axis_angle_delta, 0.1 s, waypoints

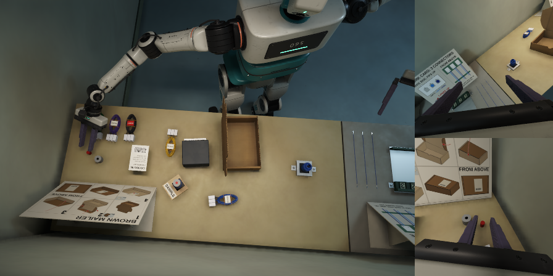R 190 -880 69, 60 -50 -63, -64 -77 0, 36. L 461 342 319, 65 -42 -64, -69 -67 -26, 128. Base. Camera 601 -433 1256, -25 7 -96, 25 97 1

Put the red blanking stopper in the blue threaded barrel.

right position: 0.3 -0.2 -0.5; rotation: 0.79 -0.19 -0.59 0.8
left position: 0.0 0.0 0.0
base: 0.0 0.0 0.0
